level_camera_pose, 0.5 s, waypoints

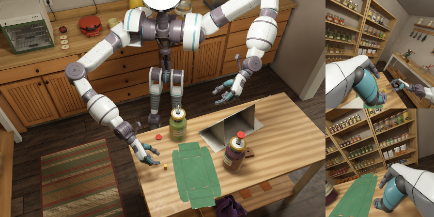R -59 1300 789, 77 63 4, 4 1 -100, 21, tips 21 29 153, 23 87 154, 9 54 93. L 270 993 971, -81 59 -4, -5 -1 100, 33, tips 21 -21 153, 22 -94 154, 9 -54 93. Base. Camera 1417, -1 74 67, 100 2 0
R485825447577563504504501400021t500500500i500500500m500500500 L567748493419559496495499600033t500500500i500500500m500500500 B500500500

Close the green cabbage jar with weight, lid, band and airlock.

R487839446577564504504501400021t499500501 L567748493419558496495499600034i499500500m500500499
